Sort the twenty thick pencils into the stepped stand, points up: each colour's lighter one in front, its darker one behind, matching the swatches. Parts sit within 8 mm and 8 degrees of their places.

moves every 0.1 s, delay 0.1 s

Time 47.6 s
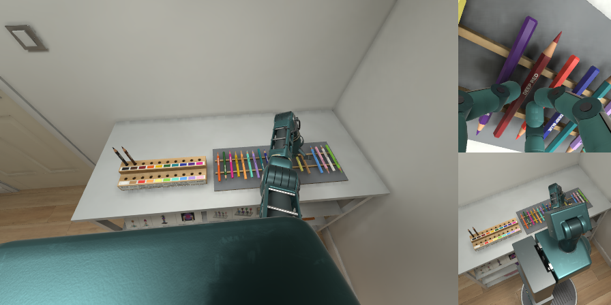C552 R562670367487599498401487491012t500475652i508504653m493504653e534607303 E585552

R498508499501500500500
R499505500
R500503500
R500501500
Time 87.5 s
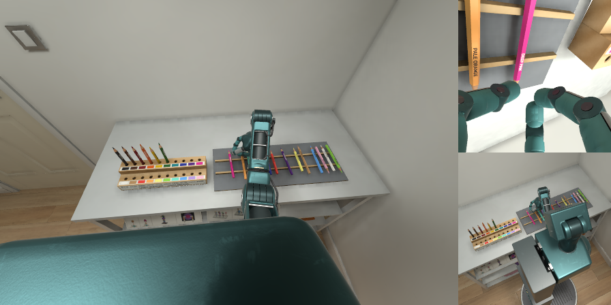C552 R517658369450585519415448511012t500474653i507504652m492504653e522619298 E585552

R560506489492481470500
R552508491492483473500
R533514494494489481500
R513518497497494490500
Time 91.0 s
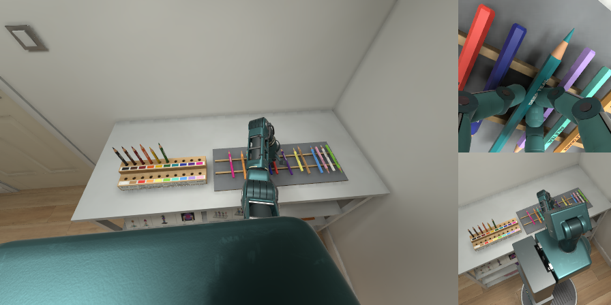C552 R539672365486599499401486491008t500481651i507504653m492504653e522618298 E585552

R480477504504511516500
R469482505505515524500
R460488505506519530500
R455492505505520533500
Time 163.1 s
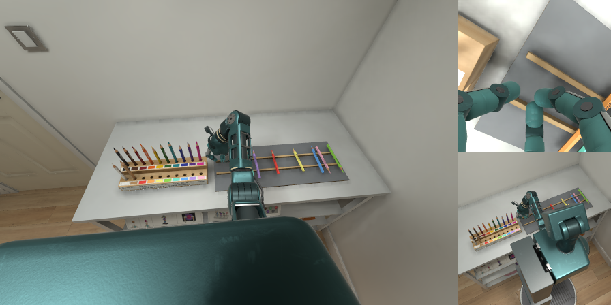C552 R493664365503600507599496511013t500475652i508504653m492505653e512620297 E585552

R498504503496503492500
R499502501499501496500
hold
hold
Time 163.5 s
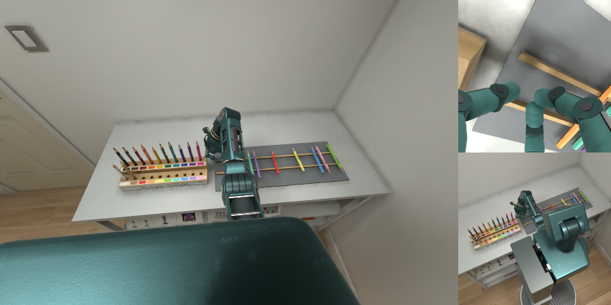C552 R493666366514599501599486507013t500475652i508504653m492505653e508614301 E585552

hold
B507500500
B518500500
B531500500
B542500500
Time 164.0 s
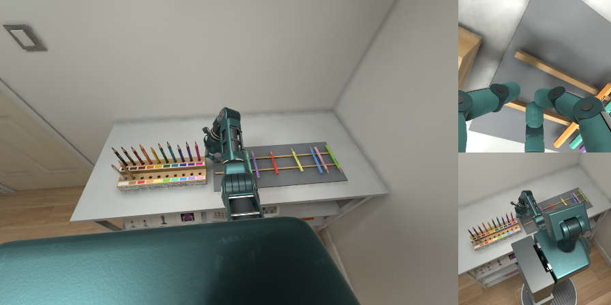C552 R493666366515599501599485508013t500475652i508504653m492505653e512614302 E585552

B551500500
B557500500
B561500500
B562500499
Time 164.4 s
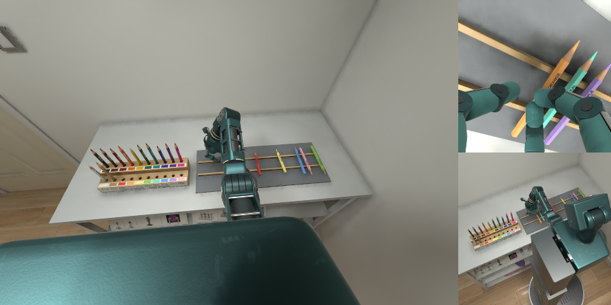C552 R493666366514599501599486508013t500475652i508504653m492505653e508614301 E585552

B560500499
B556500500
B549500500
B539500500
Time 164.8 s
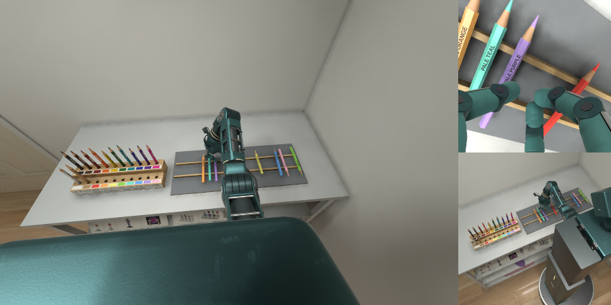C552 R492666366514599501599486508013t500475652i508504653m492505653e507614301 E585552

B528500500
B516500500
hold
hold
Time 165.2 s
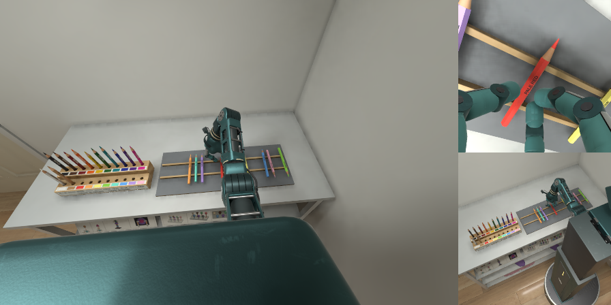C552 R492666366514599501599486508013t500475652i508504653m492505653e507614301 E585552

hold
hold
hold
R504502501
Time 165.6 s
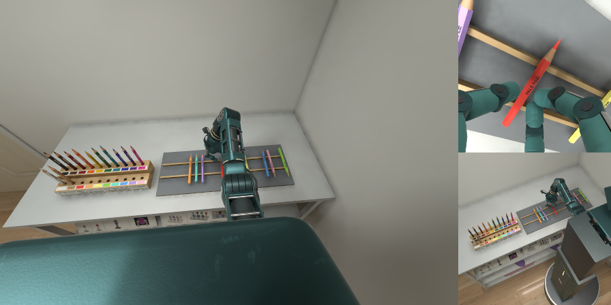C552 R493666366514599501599486508013t500475652i508504653m492505653e508614301 E585552

R505505502500501500500
R504507502
R503509502
R503512501
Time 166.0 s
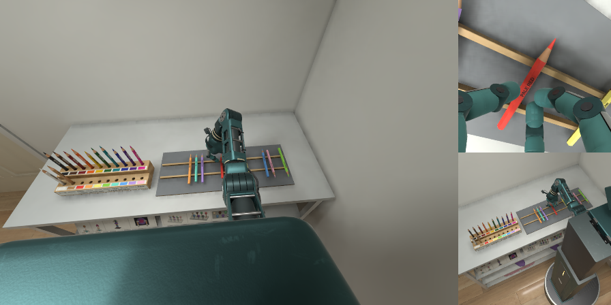C552 R494668367514599501599486507013t500475652i508504653m492505653e509614302 E585552

R503513500
R502511500
R501508500
R501505500
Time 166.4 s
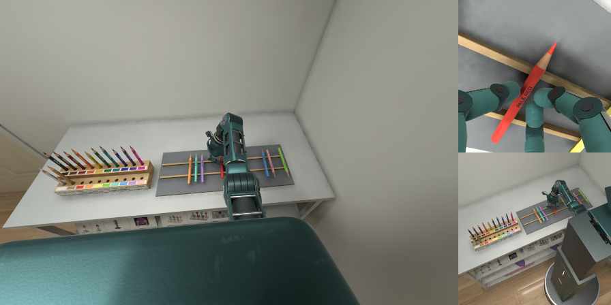C552 R495674367514599501599486507013t500475652i508504653m492505653e509614302 E585552

R501503499
hold
R500500500
hold
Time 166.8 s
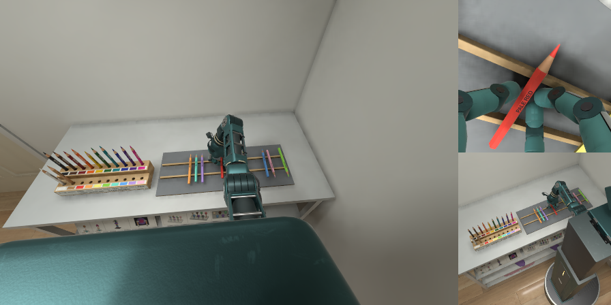C552 R495675367514599501599486507013t500475652i508504653m492505653e509614301 E585552

hold
R500500500t500506501
hold
Rt500505500
hold
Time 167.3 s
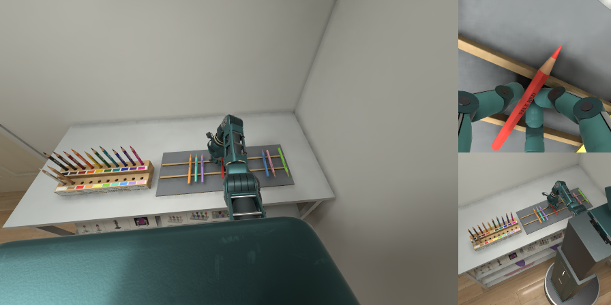C552 R495675367514599501599486507010t500479653i508504653m492505653e509614301 E585552

Rt500503498m501499499
Rt500504498i499499500m502499499
Rt500505498m503498499
Rt500505498
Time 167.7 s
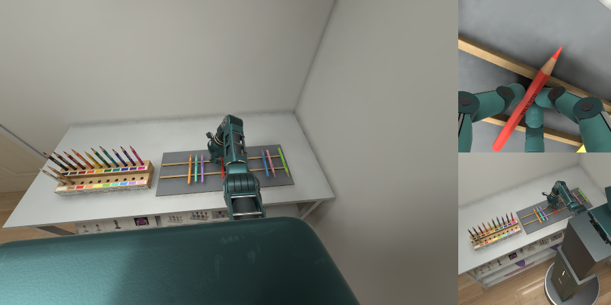C552 R495675367514599501599486507009t500480652i508505653m492505653e509614301 E585552

Ri497498499m504498498
Ri497498498
hold
hold
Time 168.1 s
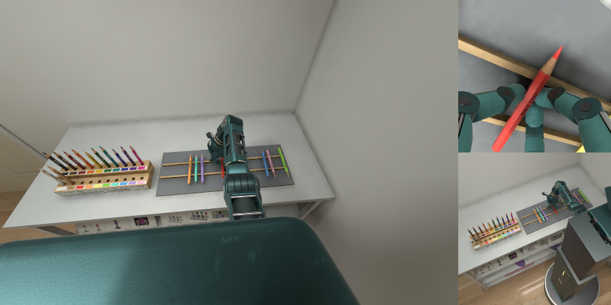C552 R495675367514599501599486507008t500481652i507504653m493504653e509614301 E585552

R499491500
R496481500500499501500
R485476500503496506500
R473475500507492511500
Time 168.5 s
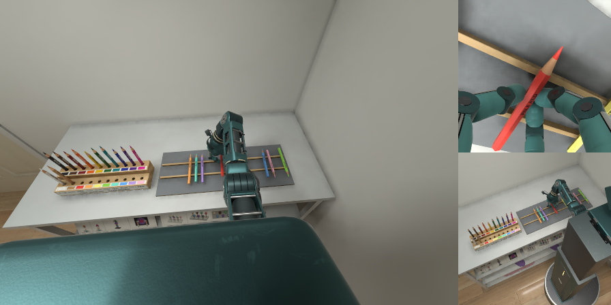C552 R494669367512599502599488508008t500481652i507504653m493504653e509614302 E585552

R457480499513487518500
R444486498518483524500
R438488494521482526500
R438488491522483527500
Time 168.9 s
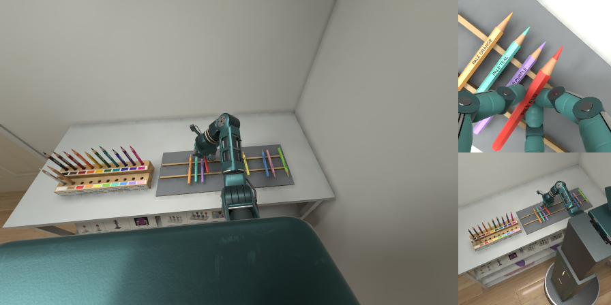C552 R469660367475593527593516533008t500481652i507504653m493504653e507624293 E585552

R438489487524484527500
R439489483527486525500
R440488477528489524500
R440488472529491523500
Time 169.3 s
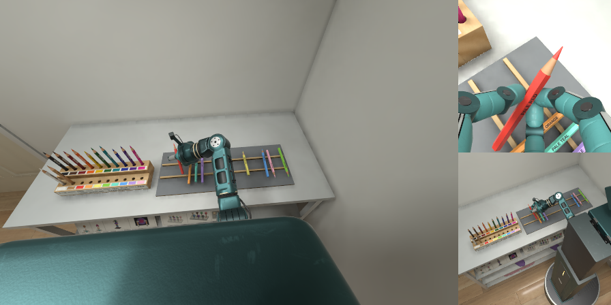C552 R441654360437561548574529560008t500481652i507504653m493504653e504636279 E585552

R443487468531492520500
R447486467531494517500
R456489473530498513500
R466492481527500509500
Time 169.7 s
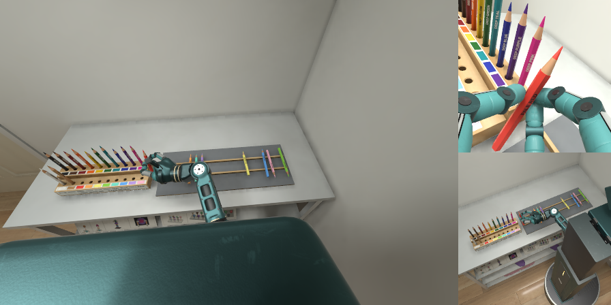C552 R417647347423518561563514576008t500481652i507504653m493504653e499644265 E585552

R478496489521501505500
R488498495513502502500
R494499498506501501500
hold
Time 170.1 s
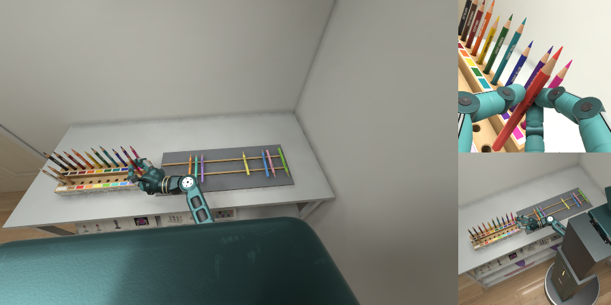C552 R411645344424500564564500576008t500481652i507504653m493504653e497645262 E585552

hold
hold
B497500500
B488500500
B476500500
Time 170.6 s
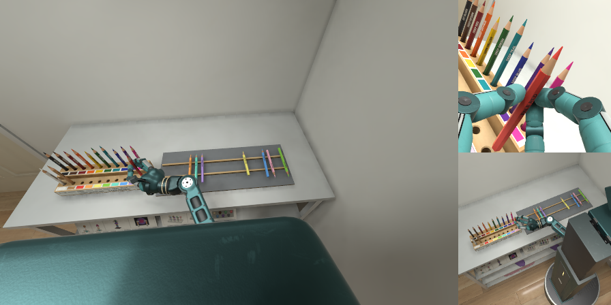C552 R410645344423500564564500577008t500481652i507504653m493504653e495645262 E585552

B464500501
B453500501
B445500501
B440500501
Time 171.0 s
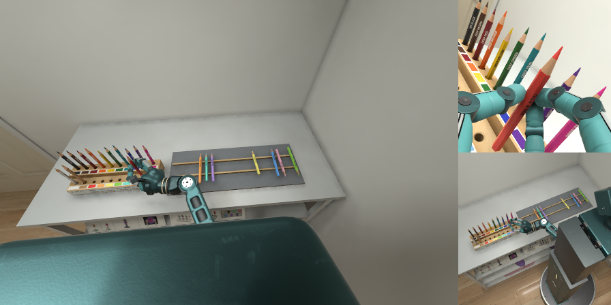C552 R410645344423500564564500577008t500481652i507504653m493504653e496645262 E585552

B438500501
B439500501
B442500501
B448500501
